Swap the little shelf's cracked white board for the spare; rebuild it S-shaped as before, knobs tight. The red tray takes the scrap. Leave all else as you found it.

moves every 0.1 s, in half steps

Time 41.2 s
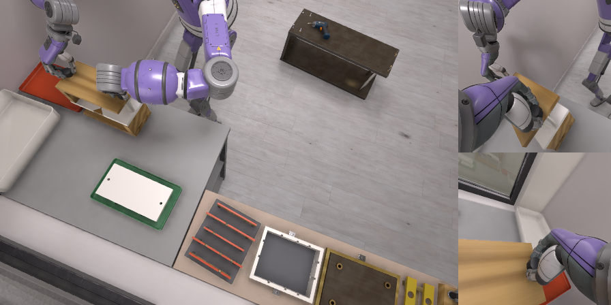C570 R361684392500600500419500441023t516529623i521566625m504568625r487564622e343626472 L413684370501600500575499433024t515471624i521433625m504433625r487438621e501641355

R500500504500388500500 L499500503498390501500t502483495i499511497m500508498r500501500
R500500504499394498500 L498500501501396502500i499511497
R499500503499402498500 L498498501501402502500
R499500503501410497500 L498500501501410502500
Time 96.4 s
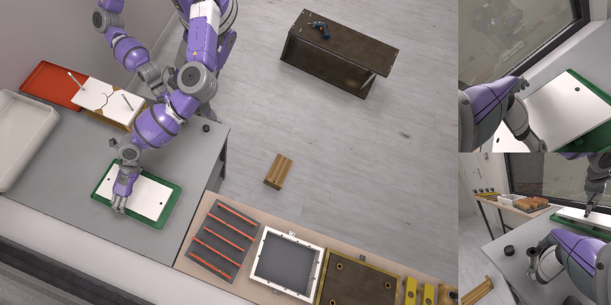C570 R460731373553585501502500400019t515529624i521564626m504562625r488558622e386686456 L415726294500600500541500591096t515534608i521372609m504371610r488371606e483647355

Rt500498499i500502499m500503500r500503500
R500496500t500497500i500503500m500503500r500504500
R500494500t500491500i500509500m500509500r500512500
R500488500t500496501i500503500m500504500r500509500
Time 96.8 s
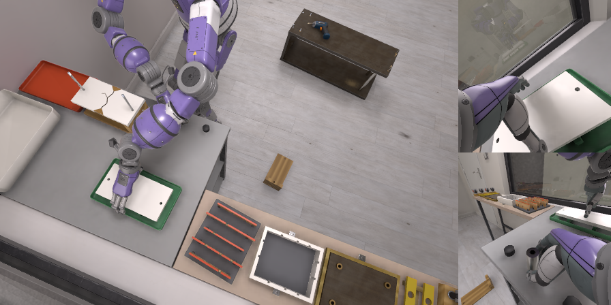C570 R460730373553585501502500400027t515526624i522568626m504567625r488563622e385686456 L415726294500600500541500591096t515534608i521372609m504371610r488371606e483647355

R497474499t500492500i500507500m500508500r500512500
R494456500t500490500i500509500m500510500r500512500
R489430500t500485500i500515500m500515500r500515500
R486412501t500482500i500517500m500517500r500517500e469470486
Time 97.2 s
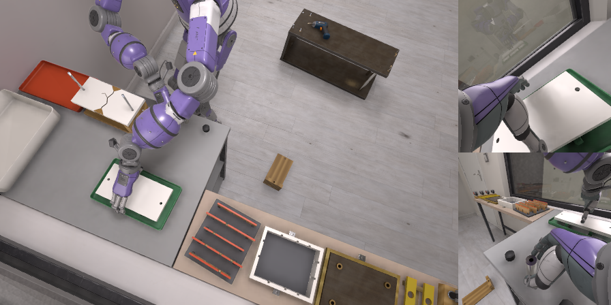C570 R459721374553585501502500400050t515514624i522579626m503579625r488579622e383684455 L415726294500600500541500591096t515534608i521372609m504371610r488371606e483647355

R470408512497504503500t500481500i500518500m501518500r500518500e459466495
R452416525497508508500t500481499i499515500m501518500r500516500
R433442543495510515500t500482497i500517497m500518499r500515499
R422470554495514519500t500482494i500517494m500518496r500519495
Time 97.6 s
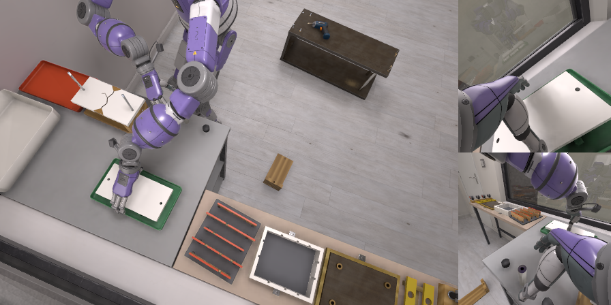C570 R450705378549587496497497400095t515491623i521600625m504601625r487600622e374678457 L415726294500600500541500591096t515534608i521372609m504371610r488371606e483647355

R415486561494516522500t500484492i500519491m500518492r500518493
R415490563493516520500t500482490i500519488m500518489r500517491e446492564
R413490564494516522500t498486490i500516488m500514490r500515489e447488568
R413492562494516522500t500491493m500510492r500511491e452486570
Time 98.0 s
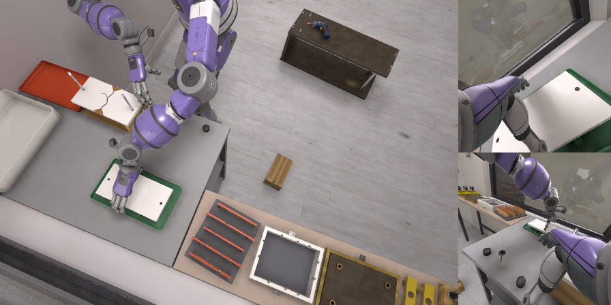C570 R432702391534593486486491401096t515470613i521623613m504623615r487622612e363677470 L415726295500600500541500591096t515534608i521372609m504371610r488371606e483647355

R412492556495516521500t500495495r500507494e459482570
R408496545498518522500t501498497e462478562
R405498516504520522500m500501499e470472533
R407502481511520522500e480470497
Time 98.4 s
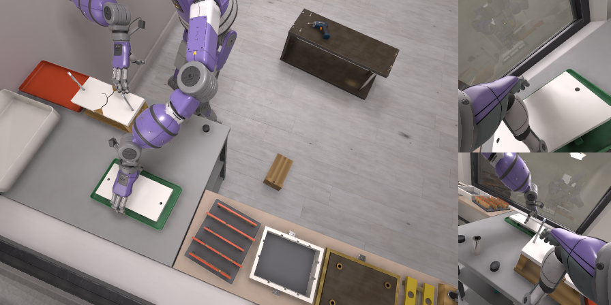C570 R413701399518597482475486404096t515465608i521628609m504628610r487628606e355672482 L415726295500600500541500591096t515534608i521372609m504371610r488371606e483647355

R413506448518518519500e490470463
R422508432521518515500e498472441
R428510425520516513500e506472433
R435510429518516512500e510476438
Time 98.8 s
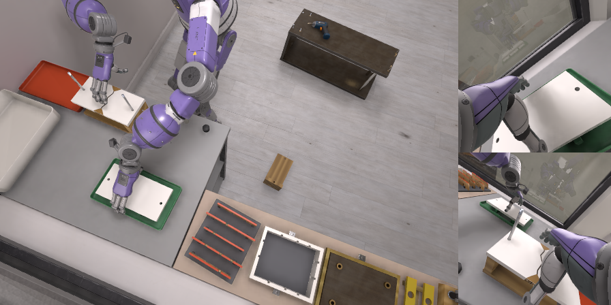C570 R396703388505600494465496407096t515465608i521628609m504628610r487628606e354667472 L415726294500600500541500591096t515534608i521372609m504371610r488371606e483647355

R454520449512512508500
R475528473507506506500
R490522491
hold
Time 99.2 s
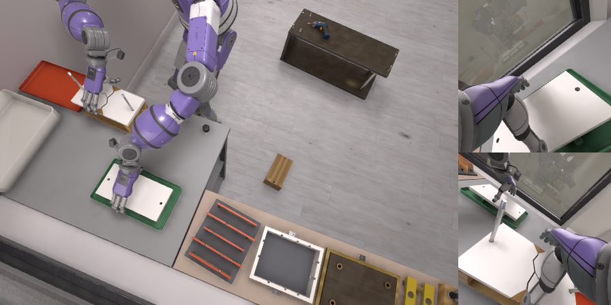C570 R389707381500600500460500408096t515465608i521628609m504628610r487628606e356665467 L415726294500600500541500591096t515534608i521372609m504371610r488371606e483647355

R500502500
hold
R500504500 L500502500m500501500r500501500
R503514501t500503502i500498501m500499501 L501514502t500499501i500501501
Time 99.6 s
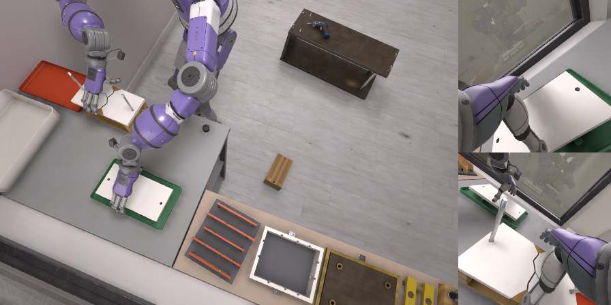C570 R389708381500600500460500408096t515465608i521628609m504628610r487628606e356666467 L415726294500600500541500591096t515534608i521372609m504372610r488371606e483647355

R503526503t500501501i500499501 L501526504
R503532503t500503503i500498502m500498501 L501532504
R501528502t500500501m500498502r500498502 L501528502t500498502i500502502m500502502r500502502
R500518500t500506505i500494505m500493506r500493506 L501520502t500492506i500508506m500508506r500507506
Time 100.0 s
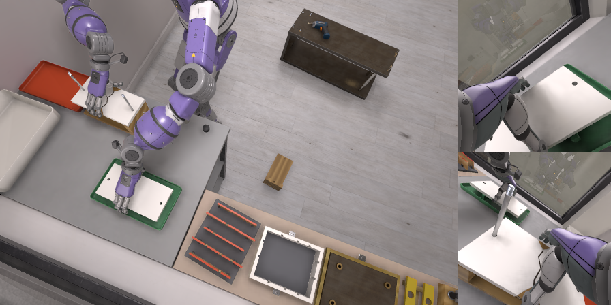C570 R389713381500600500460500408096t515468610i521626610m504627611r487628606e357668468 L416731295500600500541500591096t515534609i521373610m504372610r488372606e481650356

R499510498t500509507i500489509m500489509r500488509 Lt500488508i500512509m500511509r500511509
Rt500511507i500488509m500488509r500488509 L499500496t500489507i500512509m500511509r500511509
R499502498t500504504i500496503m500487508r500488508 L499502496t500497503i500499499m500511508r500511508
R499506498502502499500t500506502i499493502m500498499r500499500 Lt500496502i500505501m500500498r500501501
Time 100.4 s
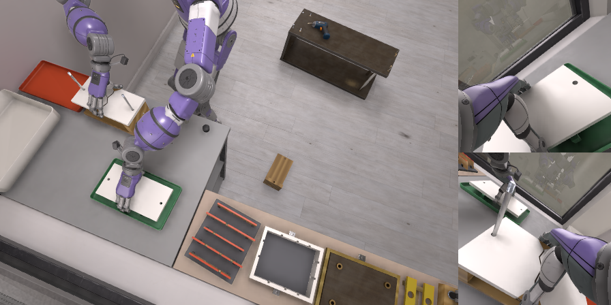C570 R389714380500600499460499408096t515472614i521620617m504618620r487618616e358669468 L416732295500600500541500591096t515528614i521381617m504383620r488382616e481651356

R500508500t501518508i499487504m500496498r500496501 L500508500t500483507i500511503m500502497r500501500
R501508502t502531510i499482505m500494498r500495502 L501506502t501470511i499519506m500504498r500498498
Rt501528510m500492501r500496502 L500506500m500506501r500505501
R501506502t502532510i500479508m500488504r500496502 L500506500t501469510i499521508m500511504r500506502
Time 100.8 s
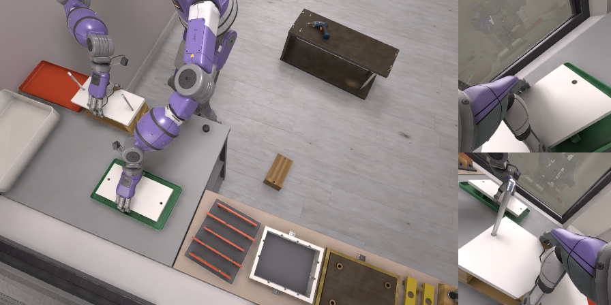C570 R389714380500600500459500409096t515475616i521617616m504617618r487618615e358669468 L416733295500600500541500591096t515524616i521382616m504382617r488381615e480651356

Rr500494502 Li500522508r500505502
Rm500487504 Lt501469509
Rt501531509
hold
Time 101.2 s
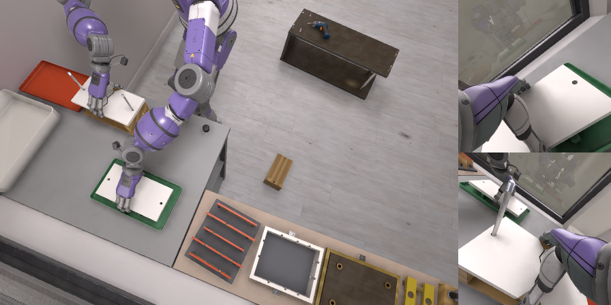C570 R389714380500600499459500409096t515476616i521618617m504617619r487618615e358669467 L416733295500600500541500591096t515524616i521383617m504383618r487383615e480651356

R501504502 L500504500
R501500502 L500500500
R500494500 L500494500
R500486500 L500486500e502486495
R500474500500500500500 L498474501t500471508i499523507r501504501
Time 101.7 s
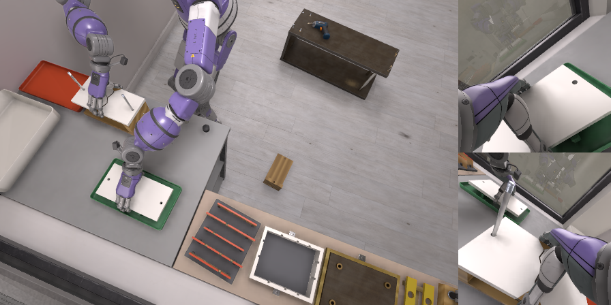C570 R389713380501600500459500409096t515476617i521618617m504617619r487617615e358669467 L416732295500600500541500591096t516524617i521383617m504383618r487383615e481650356

R501468502r501496502 L498466501
R499478503 L503476501
R500488500
Rt500528507i499477507m500485504r500495502 L500498500t498471508i500524507r501502501
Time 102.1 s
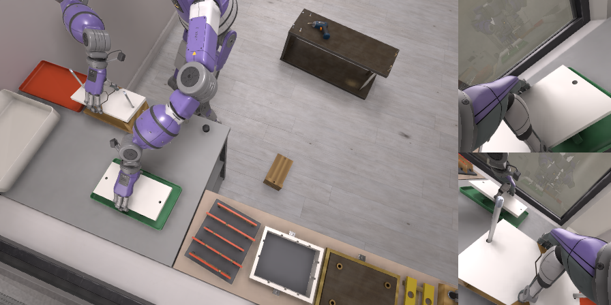C570 R389708380501600500460500409096t515496623i521607622m504608621r488614617e357667467 L416728295500600500541500591096t516524617i521383617m504383618r488383615e483647355

Rt501519502i499484504r500496502
Ri499485504m500494502r500496501
Rt501519501i499480506m500489504r500497501
Rt501519502i500479506m500487503
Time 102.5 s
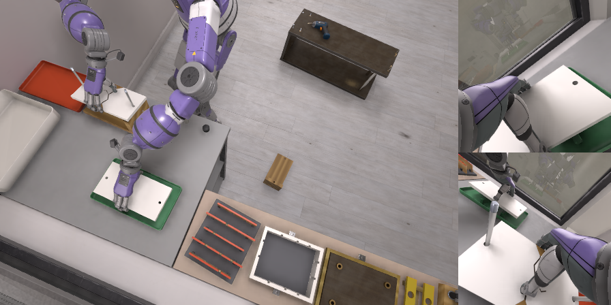C570 R389707380501600500459500409085t515504625i521603624m504604624r488610619e357666466 L416728295500600500541500591096t514524617i522383617m504383618r488382615e482647355

R501512504502500499500t500508502i500485504m500491502r500501500
R500516500508500499500t500498500i500493501m500497500r500503500e502496493
R499520496510500498500t500493499i500499500m500501500e503496486
R499522496514500497500t500490498i500501500m500502500e505496485
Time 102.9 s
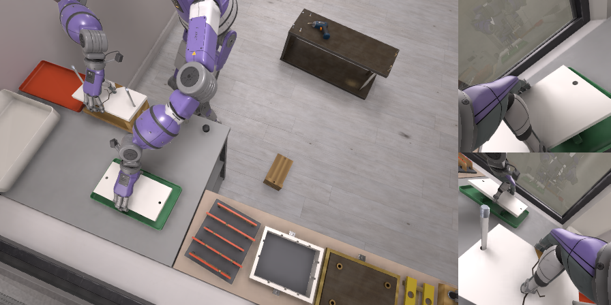C570 R389708379502600504459504409079t515503626i521597627m504598626r488612619e357665464 L415728295500600500541500591096t514524616i522383617m504383618r488382615e482647355

R499522498514500497500t500489498i500501500m500502500r500499500 Lt501472508m500510502r500503501
R499520498514500497500t500492498i500499500m500501500 Li499525507
R500516500511500496500t500491498i500502499m500503498r500502499
R501510504t500483494i500515493m500513494r500510494
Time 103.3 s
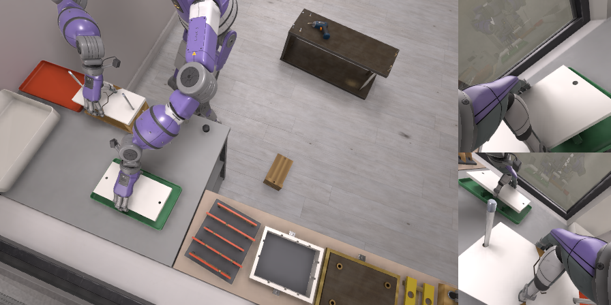C570 R388710377505599512459513410096t515492624i521603625m504602625r488611619e359664461 L415728295500600500541500591096t515524616i522383617m504383618r488383615e482647355

R502504506t504476488i500522487m500524487r500512491
R501498504t501479487i500523484m500520489r500514489
R501494502496500501500t498487489i500515487m500515490
R502494506493500503500t498495494i500507493
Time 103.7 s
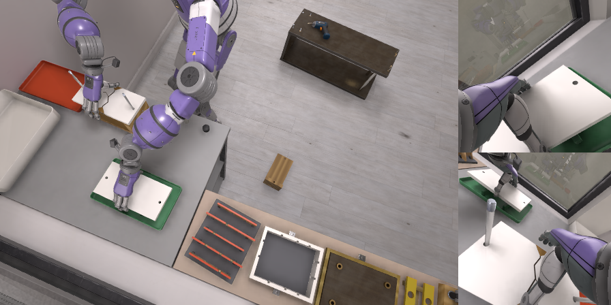C570 R388710378505599512459513410096t516467611i521626611m504625613r488627608e358664461 L415728295500600500541500591096t515524616i522383617m504383618r488383615e482647355

R504496511489500504500r500502498
R504494511487500505500
R505494513485498506500
R507492512483498507500 Lt500473508i499526508r499502501
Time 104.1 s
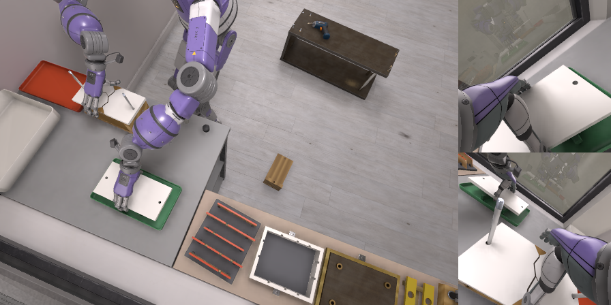C570 R389709380501600503459504409096t515466608i521628609m504629610r488629606e357666465 L415728295500600500541500591096t515524616i522383617m504383618r488383615e482647355

R504494511487500505500
hold
hold
hold
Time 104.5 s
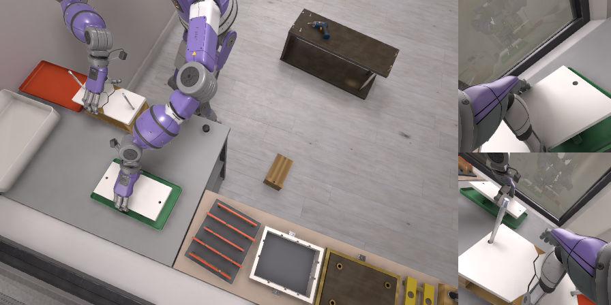C570 R389708381499600498459497409096t515466608i521628609m504629610r488629606e356667467 L416728295500600500541500591096t515524616i521383617m504383618r488383615e482647355

R503512507i500499501m500499501r500500501
R506522515
R506532515
R502532506t500502503i500497502m500497502r500497502e501510508
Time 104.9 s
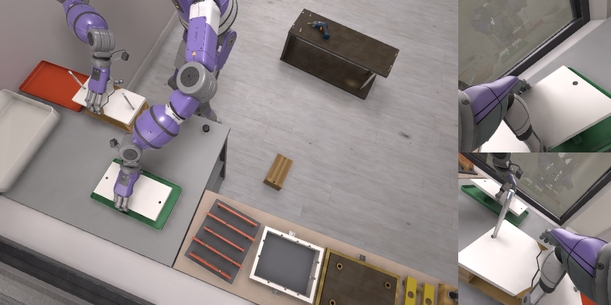C570 R390712383499600498459498409096t515466608i521627609m504628611r488629607e357669469 L415728295500600500541500591096t515524616i521383617m504383618r488383615e482647355

R500522500t500508507i500492507m500492507r500492506
R499508498t500512509i500488509m500488509r500487509
R499500498t500511507i500498502m500488509r500488509
R500504500t500506504i500498500m500499500r499500500
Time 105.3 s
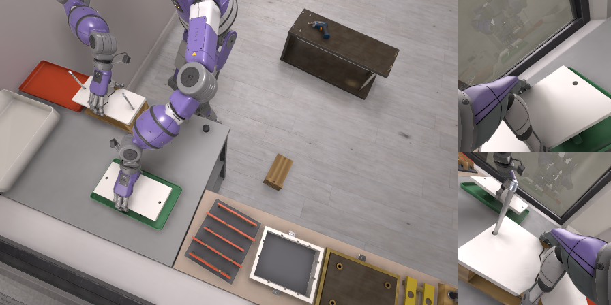C570 R390714382499600497459497409096t515472614i521622615m504620618r488620614e357669469 L415728295500600500541500591096t515524616i521383617m504383618r488383615e483647355

R501508502t500507503i500492503m500497499r500498501 Li499527508m500509502r501502501
Rt500518507i500484507m500494500r500495502
R502506499t501527509i499478508m500489502r501494502
R503506501r500495502
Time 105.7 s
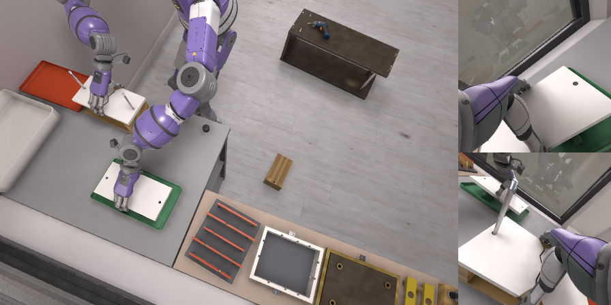C570 R390714382499600497459497409096t516475615i521619615m504619617r488619614e357669469 L415728295500600500541500591096t515524616i521383617m504384619r488382615e482647355

Rt500529510i500478509m500488504
R501508504
Rt500529509i500478508
hold
R501508502502500499500t500530509i500476508m501487503r501496502 Lt500474508i498528507
Rt500531509i500475508m501486503r501495502
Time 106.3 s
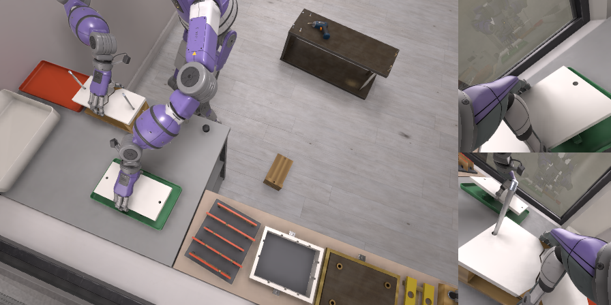C570 R390714382499600497459497409096t516477616i521620616m504619618r487620614e357669469 L416728295500600500541500591096t515524616i521383617m504384619r488383615e482647355

R501506502504500499500
R501504502506500498500t500532509
Rm500486503
R501502502
R501502502504500499500
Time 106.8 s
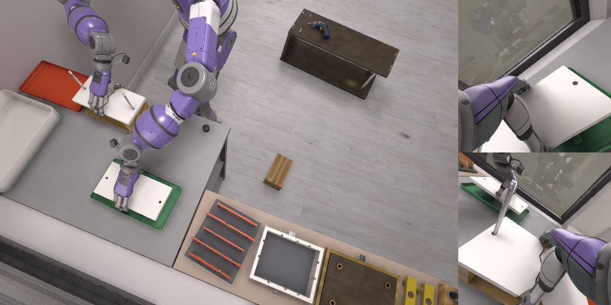C570 R390714382500600498459498409096t516477617i521620616m504619618r488619614e357669469 L415728295500600500541500591096t515524616i521384618m504384619r488383615e482647355

R501502502506500498500
R501500502
Rt499531509
Li499528508m501508502r500502501
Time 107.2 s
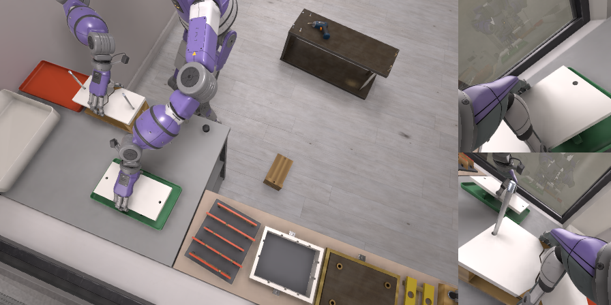C570 R390714382501600499459500409096t515477617i521619616m504619618r488619614e357669469 L415728295500600500541500591096t515524617i521383618m504384619r488383616e482647355

R501500502
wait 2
R501500502
hold
R500498500500500500500 Lt499474508i499529508
R500494500498500501500
R500490500
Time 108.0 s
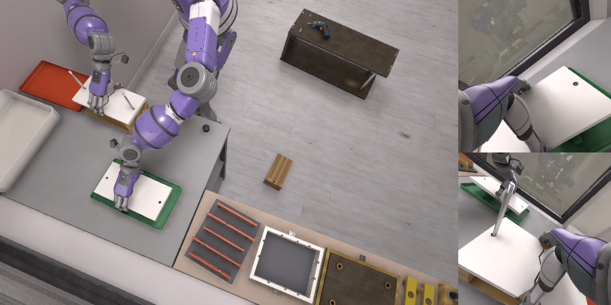C570 R390713382501600499459499409096t515477617i521619616m504618618r488619614e357669469 L415728295500600500541500591096t515524617i521383618m504384619r488383616e482647355

R500486500
R500482500
R501478502
R501472502
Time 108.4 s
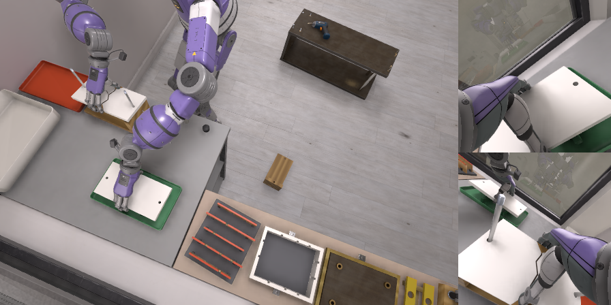C570 R390709382501600499459499409096t513494623i521607621m504609620r488615615e356667468 L415728295500600500541500591096t514524617i522383618m504384619r488383616e482647355

R501478504t503528504i499481506m500491503r500498501 Lt501475508i499530508r499502500
R501488504t503520501i499484504m500494502
Ri499481506m500490505
Rt500508501i500483504m500489503r499500500 Li499530507r499500500
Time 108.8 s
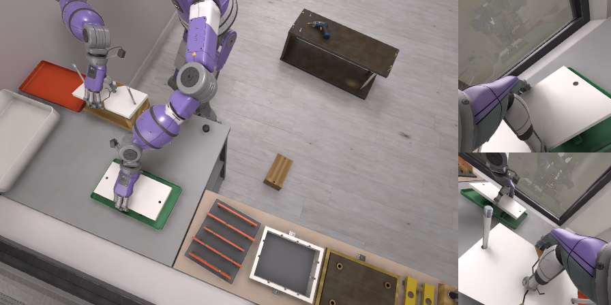C570 R390706382501600499459499409069t516515625i521598626m504599624r488614616e356666467 L415728295500600500541500591096t516525616i522384618m505384619r487383615e482647355

Rt499497502i500489503m500493502r499502500
Rt499497501i500487500m500490500
R501504504t499494499i500492499m500494500r500503499
Rt499492499i500495499m500496500r500501500 Lt499475508i498529507r501500500
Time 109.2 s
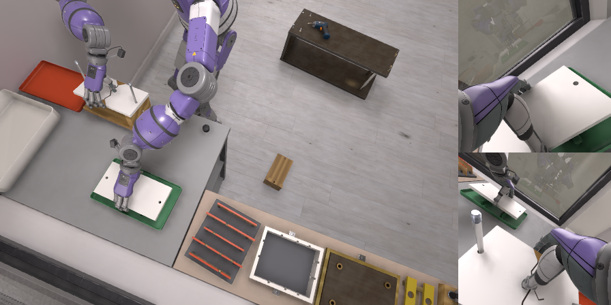C570 R390706382500600499459499409065t516510626i521590626m504591625r487616616e356666467 L415728295500600500541500591096t515525616i522384618m505384619r487383615e482647355

Rt499492499i500498500m500499500
Rt500491499i500499500
R500504500502500499500t500493499i500499500 Lr500504502
R498506494506500498500t500493499i500505500m500505500r500486505
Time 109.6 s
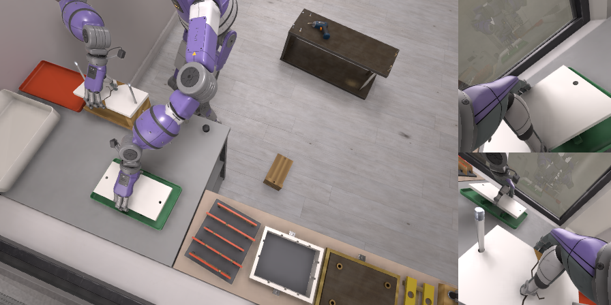C570 R389707381501600499459500409077t515501625i521593625m504593625r487616616e356666467 L415728295500600500541500591096t515525616i521384618m505384619r488384615e482647355

R496508489509500496500t500490499i500511499m500511500r500487505
R496508489511500496500t500486497i500516497m500518499r500494504
Rt500485495i500518494m500519495r500506499
Ri500511496m500516495 Lm499507501r500504502
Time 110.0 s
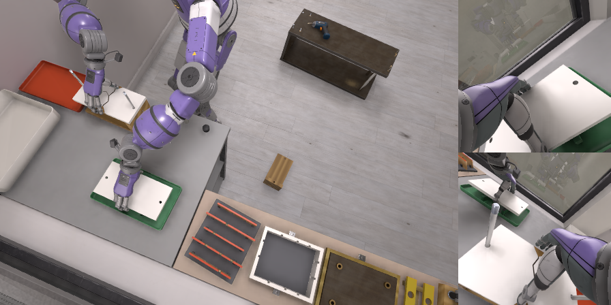C570 R389708380503600505459506409096t515486622i521613621m504614623r487610620e357665464 L416728295500600500541500591096t515525617i521385618m505385619r488384616e482647355

Rt500494497i500503498m500504497
Rt500499499i500496501m500496501r500499500
R501486502t500508504i500487505m500488505r500492503 L500504500
R501464504498500501500t500512504i500486504m500486504r500487503 L500512500499500498500m500506501r501504502
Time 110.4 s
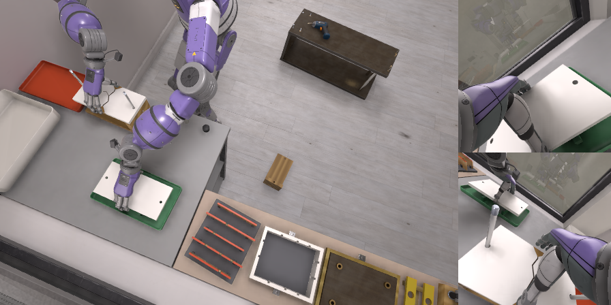C570 R389706380503600505459506409096t515486622i521607623m504610624r487608620e357665464 L416728295500600500541500591096t515525617i521385618m504385619r487385617e482648355

R506460515489500504500m500487503 L500518500499500496500
R512474536477500511500t500509502i500492501m500488501r500490500 L500520500498500494500i500527507
R516492552469500514500t500504500i500491500m500488500r500489500 L498516501t499488504i500512504m500503500r500502501
R518496557465500516500t500502500i500487500m500488500r500488500 L500508500t500501500i499500500m500499500r500500499
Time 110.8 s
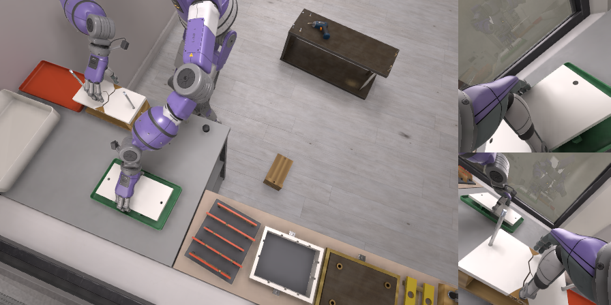C570 R391701387495599488459487410082t515497624i521593625m504594625r487593622e355666471 L416732295503600499541500591096t515525617i521384618m504384619r488384617e480650356

R520498557463500516500t500501500i500488500m500488500r500488500 Lt499501499i499499499m500499499r500499499
R522500556463500516500t500506500i500488500m500488500r500488500e498528565 L500502500t500502498i500499499m500499499r500499499
R520500557463500516500t500512500i500489500m500488500r500488500 L500500500498500501500t499502498i500499499m500498498r500498498
R519500555463500516500t500512500i500495500m500495500r500495500 Lt498503497i500498498m500497497r500496497
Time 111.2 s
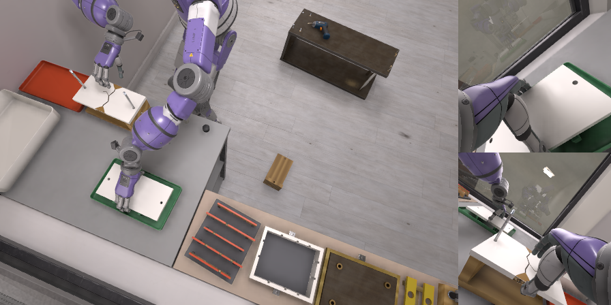C570 R395700397484591463462460417059t515504624i521578625m504579625r487578622e354672484 L415732295503600499541500591096t515528615i521382616m504382617r487383615e480650356

R519500555463500516500t500511500i500496500m500495500r500496500 L500496500t499508492i500491493m500490493r500490492
R519500555463500516500t500512500i500498500m500497500 L500494500t500508492i500490492m500490493r500490492
R517502549463500516500t500504500i500496500e514522563 L500486500t501505495r500492494
R514506542463500516500t501517498i500488499m500493499e516518556 L500482500t501501499r500496497
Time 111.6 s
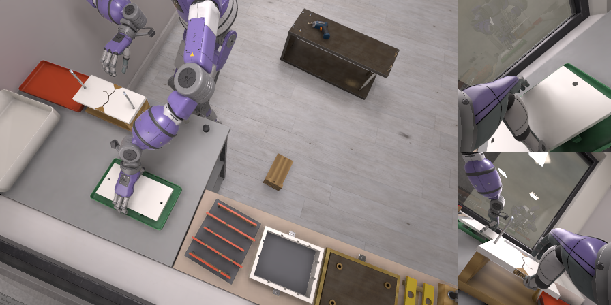C570 R398700407474576441468436430045t515515624i521575625m504576625r487576622e358678498 L416730295503600499541500591096t515536607i521372608m504372610r487372607e480649356

R510514531463500516500t500502500i501500500m500499500e518518545 L500476500
R507520519463500516500t500510499i500497499m500498499e519518531 L500478500
R502524506463500516500t499496500i500506500m500503500e518518514 L502484499
R501526497462498517500t500497500e520520501 L500492500
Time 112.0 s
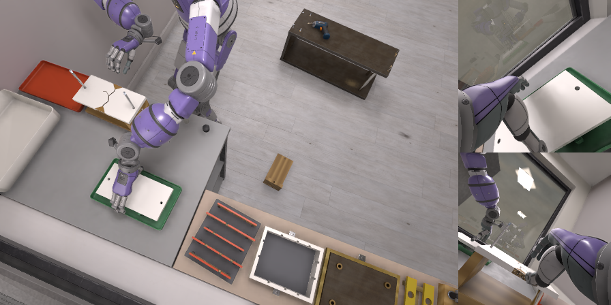C570 R399703410466555424477417450036t515522624i521572625m504574625r487576622e362682505 L416726295503600499541500591096t515535608i521371608m504372610r487371606e482647355

R500528494463498516500i500504501e520524492
R500530494463500516500e524524484
R498530494463500516500e527526476
R498530494463500516500e530526471
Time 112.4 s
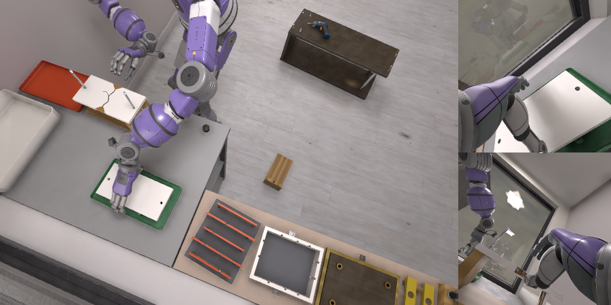C570 R399708408461529413488404473042t515519624i521575626m504575625r487576622e366687502 L416726295503600499541500591096t515535608i521371608m504372610r487371606e482647355

R498530494463500516500 L500502500
R499528492465500516500
R500526494470500512500
R498518494478500509500
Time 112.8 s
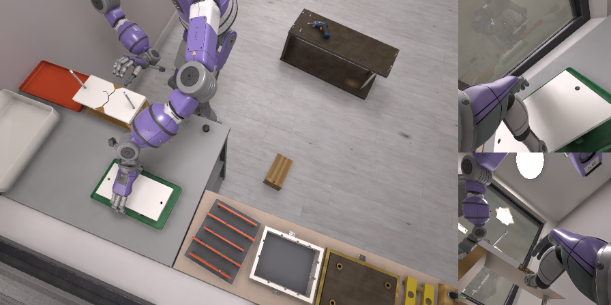C570 R399713407460505409498400496042t515518624i521575626m504575625r487576622e373692495 L416726295503600499541500591096t515535608i521371608m504372610r487371606e482647355

R499512496485500506500
hold
hold
R499500498i500499500r500499500
